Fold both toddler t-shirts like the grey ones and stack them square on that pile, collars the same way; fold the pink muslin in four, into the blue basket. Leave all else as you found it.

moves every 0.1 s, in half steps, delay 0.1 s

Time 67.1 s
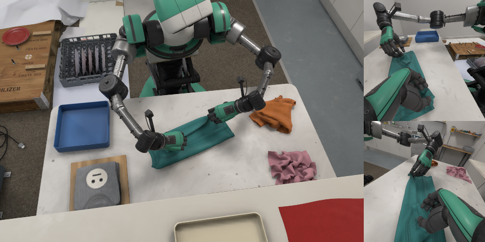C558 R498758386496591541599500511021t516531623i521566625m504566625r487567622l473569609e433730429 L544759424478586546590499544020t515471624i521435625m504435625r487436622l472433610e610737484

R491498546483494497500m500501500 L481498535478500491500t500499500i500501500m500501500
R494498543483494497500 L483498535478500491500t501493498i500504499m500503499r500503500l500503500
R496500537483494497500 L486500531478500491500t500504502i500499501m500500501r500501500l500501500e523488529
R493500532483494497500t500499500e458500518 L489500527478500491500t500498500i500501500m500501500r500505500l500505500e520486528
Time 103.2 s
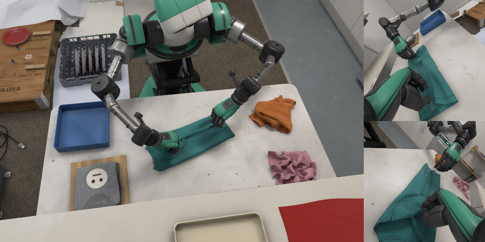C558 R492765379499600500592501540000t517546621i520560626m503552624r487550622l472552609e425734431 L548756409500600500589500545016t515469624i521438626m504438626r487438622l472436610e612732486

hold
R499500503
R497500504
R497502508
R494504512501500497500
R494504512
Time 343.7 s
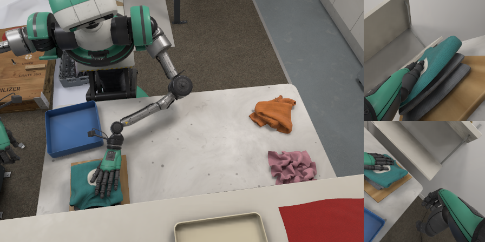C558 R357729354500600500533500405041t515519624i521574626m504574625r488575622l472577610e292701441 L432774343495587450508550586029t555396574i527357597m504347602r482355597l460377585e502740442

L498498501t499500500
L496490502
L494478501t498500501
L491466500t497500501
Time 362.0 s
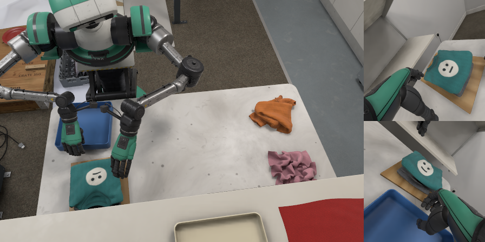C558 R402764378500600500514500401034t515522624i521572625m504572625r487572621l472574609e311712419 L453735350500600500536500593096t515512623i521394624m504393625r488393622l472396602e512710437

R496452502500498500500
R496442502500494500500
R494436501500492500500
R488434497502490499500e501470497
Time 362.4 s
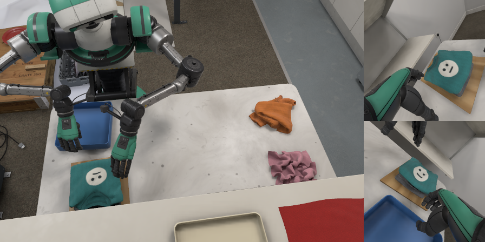C558 R401753378500600500516500401040t515520624i521574625m504574625r487575621l472577609e310708419 L453735350500600500536500593096t515512623i521394624m504393625r488393622l472396602e512710437

R480436494502488499500e495470503
R470438492500488500500e491474509
R464440490500488500500
R461444488500488500500
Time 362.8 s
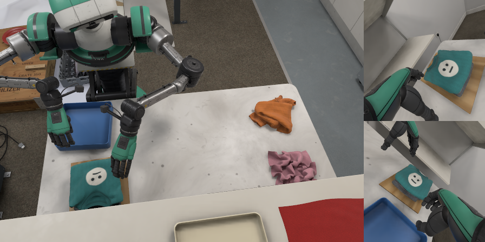C558 R397739376500600500525500403040t515520624i521574625m504574625r487575621l472577609e306702423 L453735350500600500536500593096t515512623i521394624m504393625r488393622l472396602e512710437

R463456487500490500500
R471468490500492500500
R480478494
R488490497500498500500
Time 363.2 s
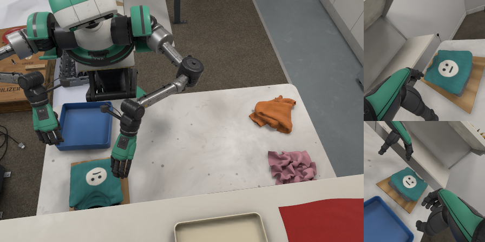C558 R391730373500600500532500405040t515520624i521574625m504574625r487575621l472577609e302700427 L453735350500600500536500593096t515512623i521394624m504393625r488393622l472396602e512710437

R494498501
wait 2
B500501500
B499506501
B498513503
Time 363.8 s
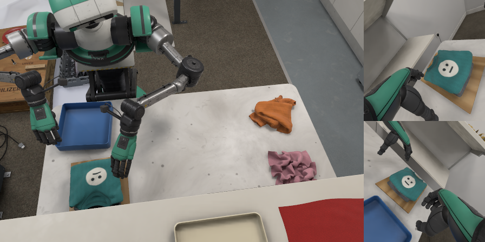C558 R390729373500600500532500405040t515520624i521574625m504574625r487575621l472577609e301699428 L453735350500600500536500593096t515512623i521394624m504393625r488393622l472396602e512710437

B498520504
B497526505
B496532506
B496537508
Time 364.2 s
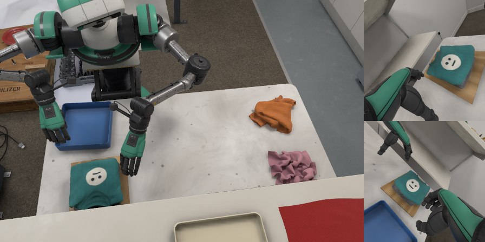C558 R399729375500600500533500406040t515520624i521574625m504574625r487575621l472577609e310699429 L463735353501600500535500594096t515512623i521394624m504393625r488393622l472396602e521709440

B495543509
B493547511
B494552511
B495556512
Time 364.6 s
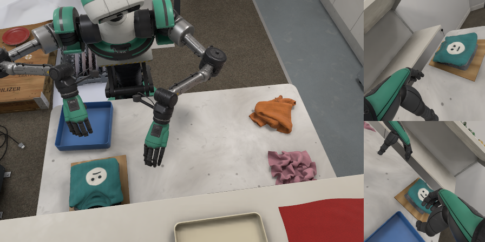C558 R420727382500600499536499407040t515520624i521574625m504574625r487575621l472577609e330700431 L484733362501600499533501595096t515512623i521394624m504393625r488393622l472396602e539710448

B494560512
B493563513
B492565513
B492565513
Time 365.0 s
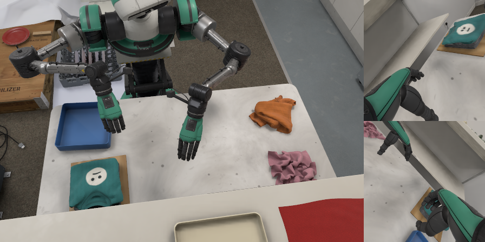C558 R450729387500600500539500408040t515520624i521574625m504574625r487575621l472577609e359700434 L514735369501600500529500596096t515512623i521394624m504393625r488393622l472396602e566710459

B493564512
B492565513
B492566514
B492564514
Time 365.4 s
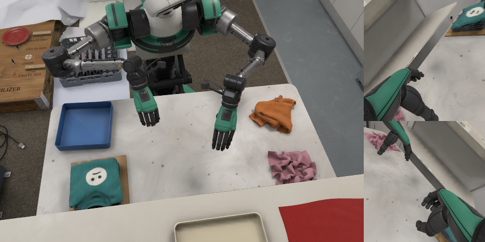C558 R482729396500600501542500409040t515520624i521574625m504574625r487575621l472577609e390699439 L547735380501600500525500597096t515512623i521394624m504393625r488393622l472396602e597710474

B492561512
B493558511
B494554511
B494550510
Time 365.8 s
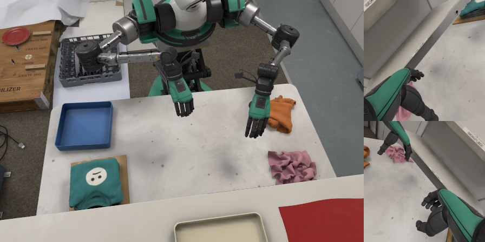C558 R512729407500600500546500411040t515520624i521574625m504574625r487575621l472577609e419699446 L578735394500600500522500598096t515512623i521394624m504393625r488393622l472396602e624710489

B494546509
B495540508
B496534507
B497529506
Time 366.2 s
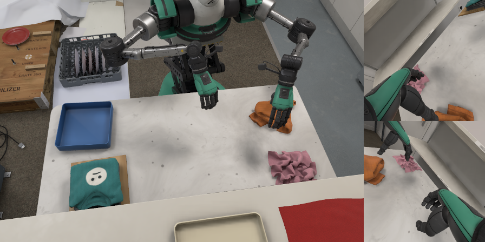C558 R535729415500600500548500412040t515520624i521574625m504574625r487575621l472577609e440699452 L601735404500600500519500598096t515512623i521394624m504393625r488393622l472396602e644710500

B498523505
B498515503
B499509502
hold
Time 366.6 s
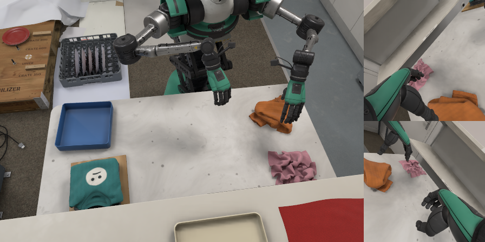C558 R547729420500600500550500413040t515520624i521574625m504574625r487575621l472577609e451699455 L613735409500600500517500598096t515512623i521394624m504393625r488393622l472396602e654710506

hold
hold
hold
hold
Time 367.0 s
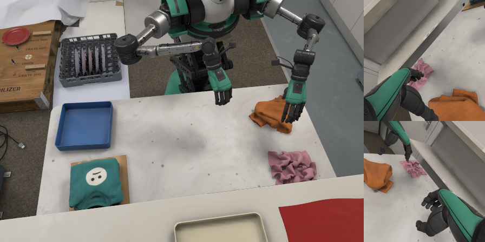C558 R547729420500600500550500413040t515520624i521574625m504574625r487575621l472577609e452699455 L613735410501600500517500599096t515512623i521394624m504393625r488393622l472396602e655710507

L505502502500504500500t500496501i500509501m500505500r500505500l501503502
L510504502500510500500t500491501i500515501m500510500r500510500l501507504
L516508506500518500500t500488501i500515501m500512500r500512500l501509504
L521512508500524500500t500487500i500513500m500512500r500512500l500508504
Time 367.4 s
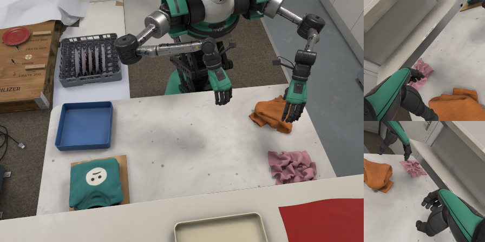C558 R547729420500600500550500413040t515520624i521574625m504574625r487575621l472577609e452699455 L614736410501600500521500598093t515508624i521403625m504398625r488398622l472399604e655710507

L527516510501528502500t500488500i500513500m500512500r500512500l500507503
L529518510501532502500t500488500i500512500m500512500r500512500l500509502
L528520509500534500500t500486500i500512500m500512500r500512500l500510502
L528518509500534500500t500488500i500505500m500512500r500512500l500511500
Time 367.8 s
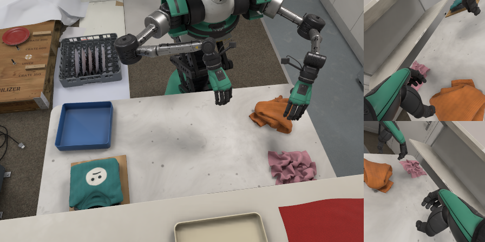C558 R547729420500600500550500413040t515520624i521574625m504574625r487575621l472577609e452699455 L620739412500600500541500591061t515493624i521419625m504413625r488413622l472409609e657713510

L526518508500534500500t500490500i500505500m500512500r500511500l500512500
L521520508500534500500t500499500m500501500r500506500
L517520508500534500500t500489498i500510499m500502499r500504500
L517520508500534500500t500498500i500502500m500502500l500502500
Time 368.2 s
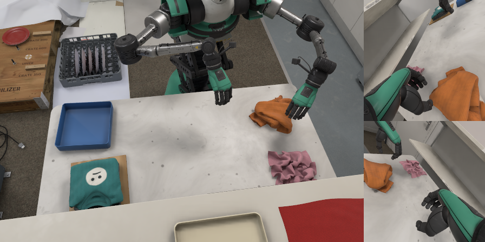C558 R547729420500600500550500413040t515520624i521574625m504574625r487575621l472577609e452699455 L625743414500600500563500578039t515481624i521427625m504426625r488427622l473424609e657715511

L515520508500534500500t500494499i500503500
L512520507500534500500t501486497i500506498m500507499
L512522506500534500500t500501500i500499500m500499500
L510522506502534499500i500496500m500499500
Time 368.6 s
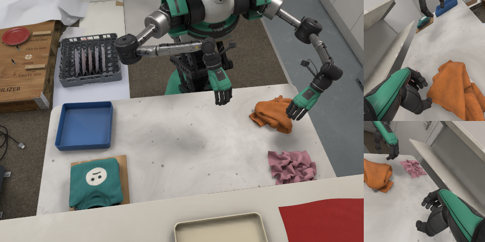C558 R547729420500600500550500413040t515520624i521574625m504574625r487575621l472577609e452699455 L628748415500600499581500559027t516473623i521432625m504429625r488428622l472426609e655717509

L510522506502534499500t499509502m500498501
L509520505500534500500
L507520506500534500500
L507522506500534500500e479490475
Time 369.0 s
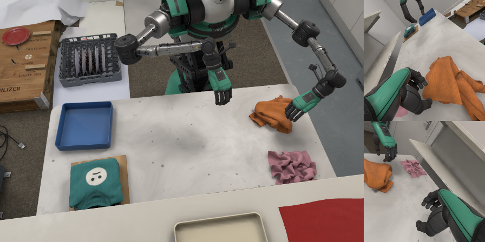C558 R547729420500600500550500413040t515520624i521574625m504574625r487575621l472577609e452699455 L630753416500600500593500537034t515477624i521428625m504428625r488428622l472426609e651718504

L504520505500530500500
L504516503500526500500
L502514504502520499500
L499508503501514497500
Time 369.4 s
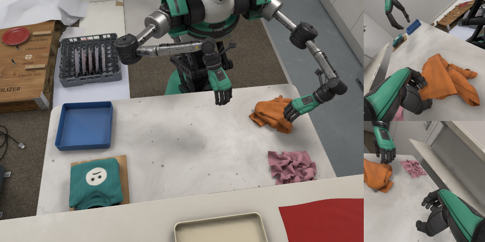C558 R547729420500600500550500413040t515520624i521574625m504574625r487575621l472577609e452699455 L632757417499600500599501514034t515478624i521428625m504429625r488428622l472426609e646716499

hold
L501500502500502500500
hold
L500500500
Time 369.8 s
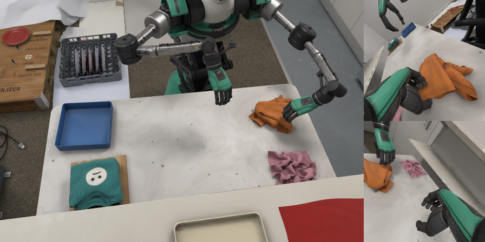C558 R547729420500600500550500413040t515520624i521574625m504574625r487575621l472577609e452699455 L632759418500600500600500508034t515478624i521428625m504429625r488428622l472426609e645716497

hold
Lt500499500i500501501m500501500r500501500l500501500
L499504498t500496500i500500501
L497508495500502500500t501491499i500503500m500502500
L498516490t500501500i500501500m500501500
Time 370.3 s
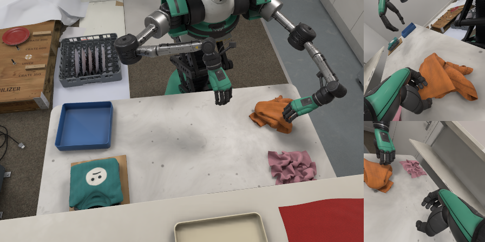C558 R547729420500600500550500413040t515520624i521574625m504574625r487575621l472577609e452699455 L632759417500600500600500508031t515475624i521429626m504429625r488429622l472427609e644716497

L496522486500504500500t500503500
L496526486500504500500
L496524486499504498500
L498518490499504498500
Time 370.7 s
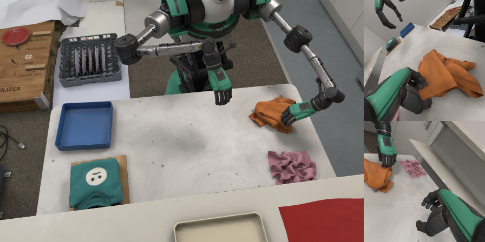C558 R547729420500600500550500413040t515520624i521574625m504574625r487575621l472577609e452699455 L631764415500600500600500505031t515476624i521430626m504430625r488429622l472427609e639716493

L499512494
hold
hold
hold
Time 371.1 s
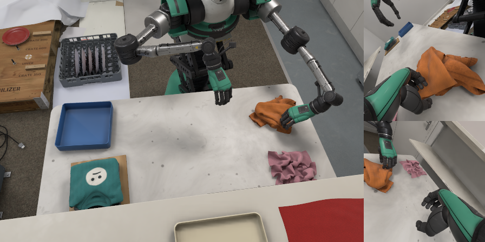C558 R547729420500600500550500413040t515520624i521574625m504574625r487575621l472577609e452699455 L631767413500600500600500503032t515477624i521430626m504430625r488429622l472427609e635715490

L500500500
hold
L499504498
L500508500
L498508501
L500506500
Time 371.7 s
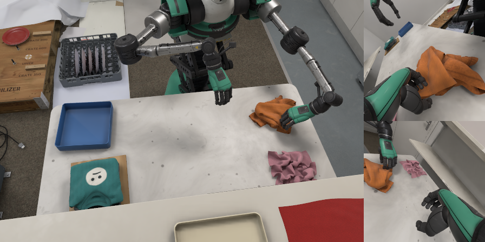C558 R547729420500600500550500413040t515520624i521574625m504574625r487575621l472577609e452699455 L630768413500600500600500503032t515477624i521430626m504430625r488429622l472427609e634715489

Lm500499500
hold
hold
L501502502
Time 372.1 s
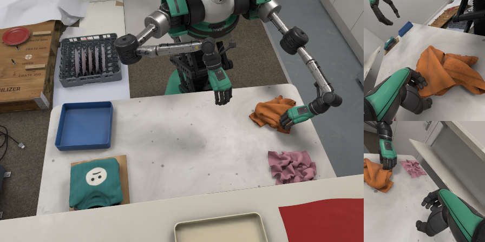C558 R547729420500600500550500413040t515520624i521574625m504574625r487575621l472577609e452699455 L630768413500600500600500503032t515477624i521430626m504430625r488429622l472427609e633715489

hold
Li500500499
L500502500
L500504500
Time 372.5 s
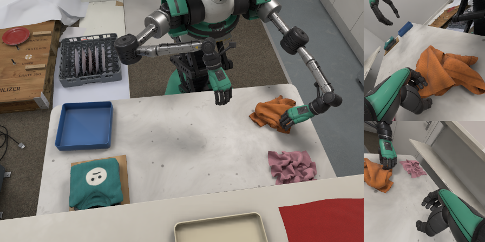C558 R547729420500600500550500413040t515520624i521574625m504574625r487575621l472577609e452699455 L630768413500600500600500503032t515477624i521430625m504430625r488429622l472427609e634716490

hold
hold
Li500500501
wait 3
Lt500499500i500501500r500504500l500505500
L500504500t500493499i500503499m500501500r500506500l500506500
L498504501t500496500i500504500m500504500r500503500l500503500
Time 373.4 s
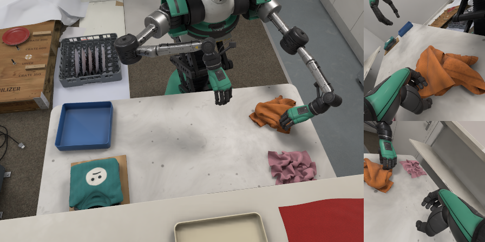C558 R547729420500600500550500413040t515520624i521574625m504574625r487575621l472577609e452699455 L630769413500600500600500503032t515477624i521430625m504430625r488430622l472428609e634716489

L498502501t500493499i500504500m500502500r500503500l500503500
L498502501t500501501i500500501l500501500
L498502501t500501500i501500500r500502500l500503500
L498502501t501489497i500507498m500504499r500503500l500503500
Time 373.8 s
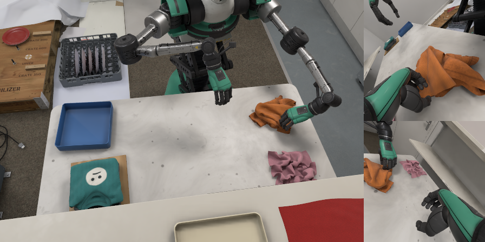C558 R547729420500600500550500413040t515520624i521574625m504574625r487575621l472577609e452699455 L630769413500600500600500503023t515471624i521433625m504433625r488435622l472433609e634716490

L496504500t502476492i500513496m500507498r500503500l500503500
Lt503470488i499516495m500509497
Lt502479491i499512496m500507498r500503500l500502500
L498500501t502489495i499508497m500505499r500503500l500503500
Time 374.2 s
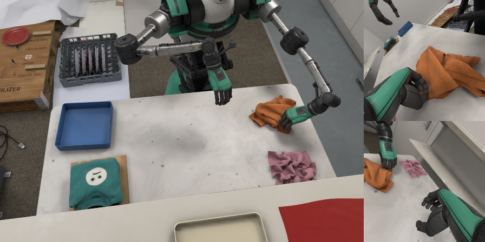C558 R547729420500600500550500413040t515520624i521574625m504574625r487575621l472577609e452699455 L629769413500600500600500503000t516452618i521444622m504439623r488438622l472436609e634716490

L496502502t502490496i500510497m500504500r500504500l500504500
Li500511497m500503500l501504500
L500500500t500515507i501495502m500496503
Lt500513507i500499502m500500503r500501500
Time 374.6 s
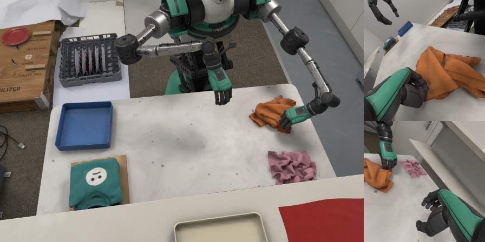C558 R547729420500600500550500413040t515520624i521574625m504574625r487575621l472577609e452699455 L629769413500600500600500503000t515450618i521443623m504444623r488442622l472440609e635717490

Li500500502
hold
Lt501491497i500502499m500501499r500504500l500504500
Lt502478492i499508497m500505498r500505500l500505500
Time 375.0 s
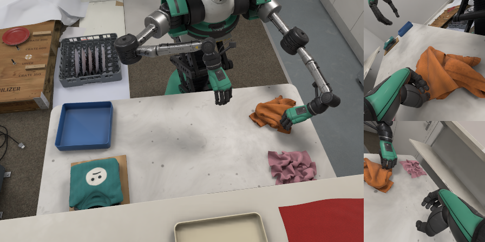C558 R547729420500600500550500413040t515520624i521574625m504574625r487575621l472577609e452699455 L629769413500600500600500503003t515462624i521444625m504444625r488443622l473441609e634717490

L500494500t502479492i499508497m500505498
L501482502t501490496i500504498m500503499
L505480502t501497498i500503498m500499500r499498500l499498500
L512486501t500511502i500494500m500492501r499491500l499492501
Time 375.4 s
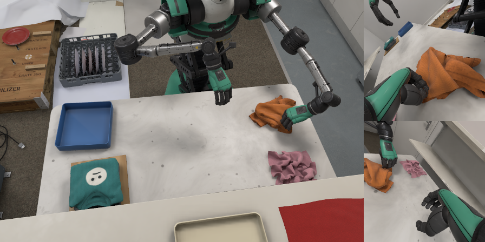C558 R547729420500600500550500413040t515520624i521574625m504574625r487575621l472577609e452699455 L629767413500600500600500503000t515452621i521444625m504447624r488447622l473446609e635716490

L511492499t500523503i500485501m500487501r500480501l499482501
L506496499t500525503i500484501m500483501r501484500l500484500
Lt500520501i500487500m500487500
Li500494500m500491500r500494499l501492499
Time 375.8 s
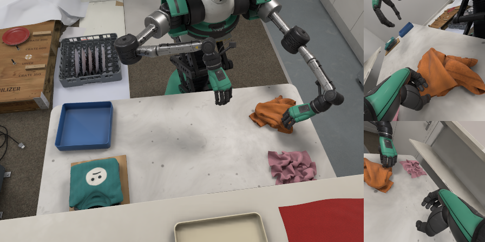C558 R547729420500600500550500413040t515520624i521574625m504574625r487575621l472577609e452699455 L631765413500600500600500503023t515471624i521431625m504435625r487431622l472431610e635715490

hold
hold
L500498500
L502498499
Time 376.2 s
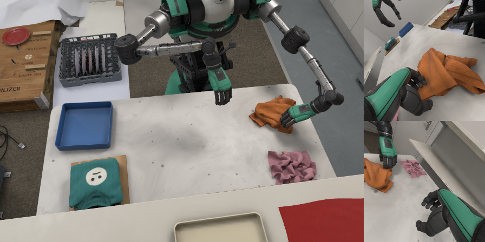C558 R547729420500600500550500413040t515520624i521574625m504574625r487575621l472577609e452699455 L631765413500600500600500503040t515481624i521425625m504426625r488426621l472423609e635715490

L502498499
hold
hold
hold
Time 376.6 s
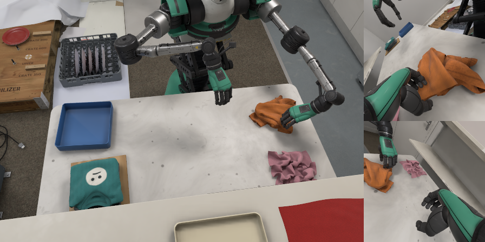C558 R547729420500600500550500413040t515520624i521574625m504574625r487575621l472577609e452699455 L631765413500600500600500503040t515481624i521425625m504426625r488425621l472423609e634714489

L500500504 B502500500
L498500510 B504500500
L498500514 B507500499
L496500520 B509500498
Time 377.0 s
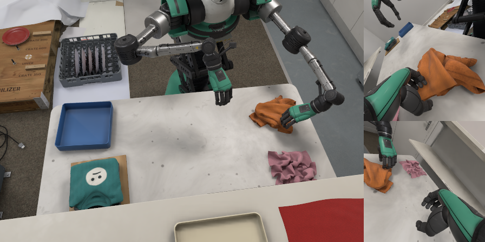C558 R547729419500600500550500413040t515520624i521574625m504574625r487575621l472577609e452699454 L631765413501600500600499503040t515481624i521425625m504426625r488425621l472423609e636715490

L496500524 B511500498
L496500529 B513500499
L495500531501498502500 B514500499
L493502532 B515500498
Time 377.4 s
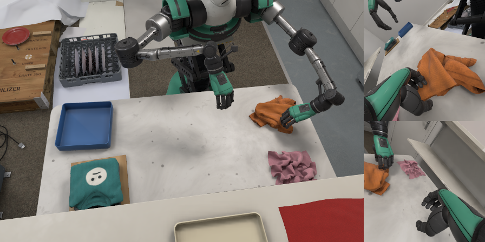C558 R548729414500600500549500413040t515520624i521574625m504574625r487575621l472577609e453699450 L631765414501600500600499503040t515481624i521425625m504426625r488425621l472423609e646720492

L492498530 B515500498
L494498529500500500500 B514500498
L496500529 B513500498
L494498525 B512500499
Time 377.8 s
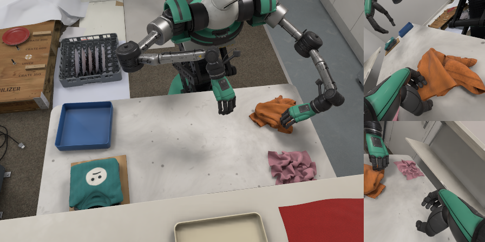C558 R549729408500600500549500413040t515520624i521574625m504574625r487575621l472577609e455699445 L631765413501600500600499503040t515481624i521425625m504426625r488425621l472423609e654723493

L496500520 B510500499
L499500516e514498516 B507500499
L498498510 B505500499
L498496505
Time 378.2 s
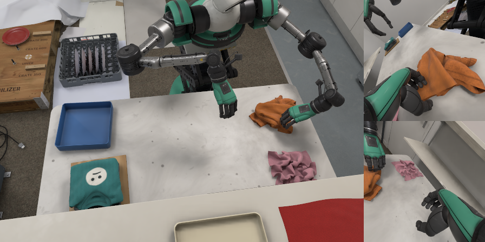C558 R550729404500600501549500413040t515520624i521574625m504574625r487575621l472577609e456699441 L631765413500600500600500503040t515481624i521425625m504426625r488425621l472423609e658724493

hold
hold
L501500502500498500500
L500500500
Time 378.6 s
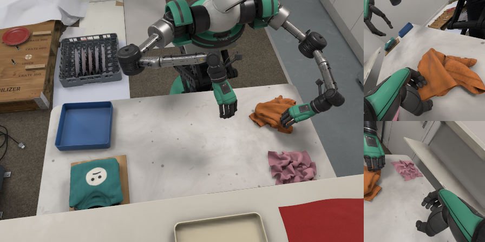C558 R550729404500600500548500413040t515520624i521574625m504574625r487575621l472577609e456699440 L631765413500600500600500503040t515481624i521425625m504426625r488425621l472423609e659724492

hold
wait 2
L500500500499500503500
L501502502501500506500
L501502502501500511500
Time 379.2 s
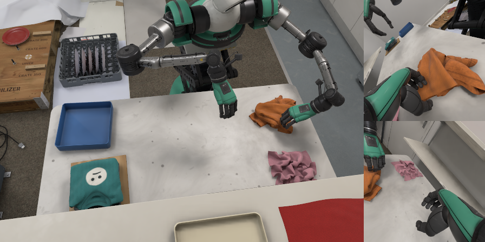C558 R550729404500600500548500413040t515520624i521574625m504574625r487575621l472577609e456699440 L631765413500600500600500504040t515481624i521425625m504426625r488425621l472423609e659724493

L501502502499502516500
L502504504499502516500
L502506504501500515500
L501504502500500513500
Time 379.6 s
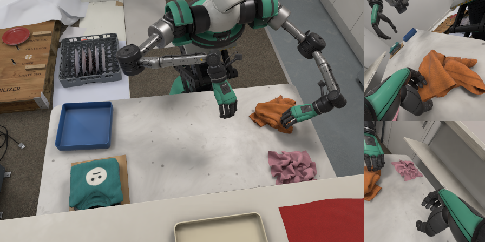C558 R550729404500600500548500413040t515520624i521574625m504574625r487575621l472577609e456699440 L631766414489599499599511503040t515481624i521425625m504426625r488425621l472423609e659726493

L500502500500500509500
hold
hold
hold
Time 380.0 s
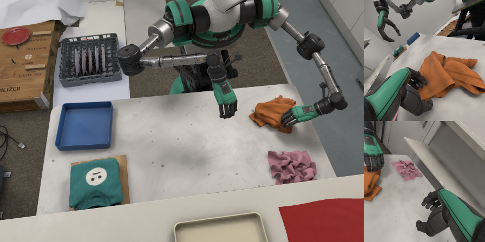C558 R550729404500600500548500413040t515520624i521574625m504574625r487575621l472577609e456699440 L631767414483598500598517503040t515481624i521425625m504426625r488425621l472423609e658727493

L500502500
L498506501
L498506501
L498506501
L500506500
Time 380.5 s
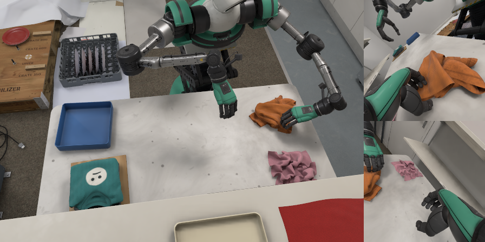C558 R550729404500600500548500413040t515520624i521574625m504574625r487575621l472577609e456699440 L630768414483598500598517503040t515481624i521425625m504426625r488425621l472423609e658728493

hold
hold
L498500501
L498502501
hold
